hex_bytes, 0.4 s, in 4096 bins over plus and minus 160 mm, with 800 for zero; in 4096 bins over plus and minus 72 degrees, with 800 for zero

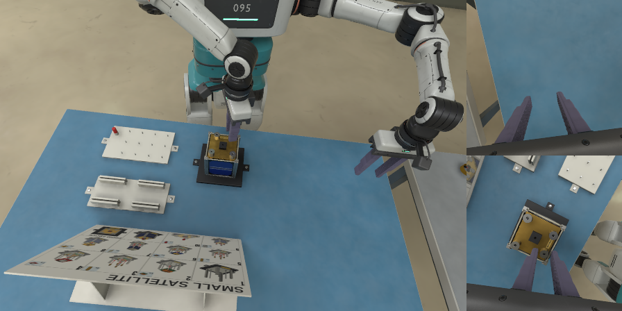R 44 599 436, 0 100 0, -22 0 98, 27. L 451 615 332, 0 100 0, -100 0 8, 52. Base. Camera 1603, 7 86 51, 100 -8 0

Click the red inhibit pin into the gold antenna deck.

B5096C73F8047FD78BD0F800800800800800800985800800800
